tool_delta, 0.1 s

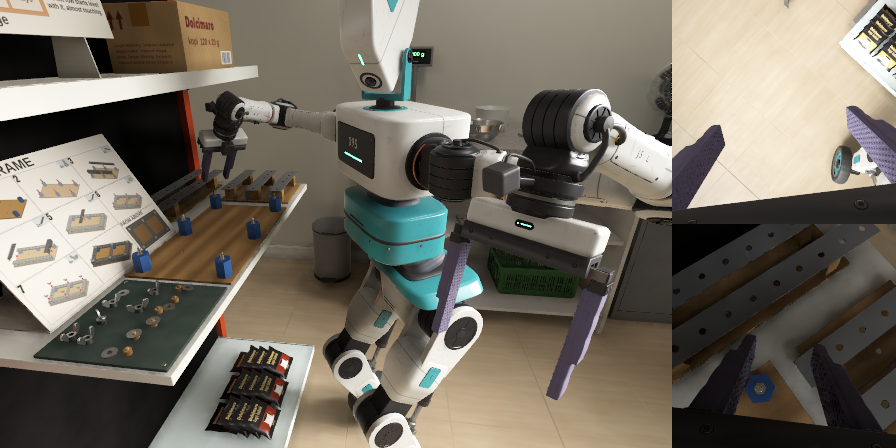R -381 343 1169, -38 85 37, 78 7 62, 58. L 177 314 349, -20 96 -18, -67 0 74, 128. Base. Camera 435, -1 40 92, 100 1 0

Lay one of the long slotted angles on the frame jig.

R510493516493498516500 L500500500500500500501 B500500500
